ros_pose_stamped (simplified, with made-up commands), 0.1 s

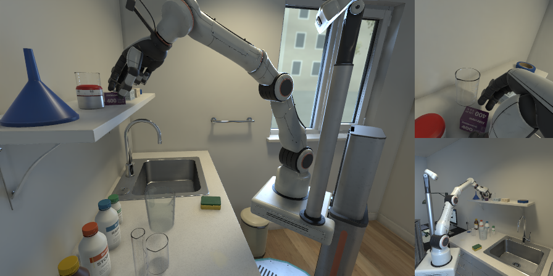R 499 575 1456, 26 40 -88, 94 -30 14, 58, tips 22 27 176, 34 106 178, 9 106 178, -14 57 94, -30 56 85. Camera -104 918 1489, 57 -77 -28, -80 -60 2
pose: {position: {x: 0.4990, y: 0.5755, z: 1.4559}, orientation: {x: -0.772, y: -0.585, z: -0.233, w: 0.084}}
gripper: {position: 0.0581}
thumb: {thumb_x: 0.0216, thumb_y: 0.0268, thumb_z: 0.1762}
index: {index_x: 0.0341, index_y: 0.1061, index_z: 0.1776}
middle: {middle_x: 0.0087, middle_y: 0.1063, middle_z: 0.1777}
ring: {ring_x: -0.0140, ring_y: 0.0571, ring_z: 0.0940}
little: {little_x: -0.0300, little_y: 0.0555, little_z: 0.0846}

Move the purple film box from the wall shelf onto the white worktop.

pose: {position: {x: 0.5004, y: 0.5777, z: 1.4508}, orientation: {x: -0.772, y: -0.585, z: -0.233, w: 0.085}}
gripper: {position: 0.0580}
thumb: {thumb_x: 0.0217, thumb_y: 0.0271, thumb_z: 0.1765}
index: {index_x: 0.0340, index_y: 0.1065, index_z: 0.1779}
middle: {middle_x: 0.0086, middle_y: 0.1067, middle_z: 0.1774}
ring: {ring_x: -0.0141, ring_y: 0.0571, ring_z: 0.0935}
little: {little_x: -0.0296, little_y: 0.0556, little_z: 0.0847}
